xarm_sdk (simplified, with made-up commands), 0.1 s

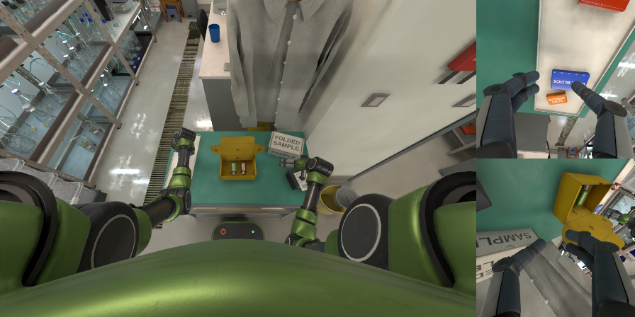R 478 -254 170, 40 65 -65, -34 76 55, 30, tips 0 -24 146, 12 23 147, -12 23 147. L 588 328 85, 16 -1 -99, -3 100 -1, 50, tips 0 34 145, 12 -33 147, -12 -33 146. Base. Head 0 63. Camera 97 0 967, 45 0 -89, 0 -100 0
right.set_servo_cartesian([477.7, -253.6, 170.2, 139.6, 31.9, -179.9])
right.set_gripper_position(201)
right.move_thumb(0.0, -24.1, 145.5)
right.move_index(11.5, 23.1, 147.0)
right.move_middle(-11.5, 22.6, 146.7)
left.set_servo_cartesian([588.0, 328.5, 84.8, -179.2, 9.0, -178.1])
left.set_gripper_position(334)
left.move_thumb(0.0, 33.7, 144.9)
left.move_index(11.5, -32.9, 146.7)
left.move_middle(-11.5, -33.0, 146.4)
base.move(0.0, 0.0, 0.0)
head.move(0.1, 63.1)

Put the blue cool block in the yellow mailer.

right.set_servo_cartesian([477.8, -253.5, 170.2, 139.6, 31.9, -179.9])
right.set_gripper_position(202)
right.move_thumb(0.0, -23.8, 145.5)
right.move_index(11.5, 23.2, 147.0)
right.move_middle(-11.5, 22.7, 146.6)
left.set_servo_cartesian([610.0, 364.2, 74.8, -180.2, 9.9, -178.3])
left.set_gripper_position(338)
left.move_thumb(0.0, 34.0, 144.9)
left.move_index(11.5, -33.1, 146.7)
left.move_middle(-11.5, -32.8, 146.4)
base.move(0.0, 0.1, 0.0)
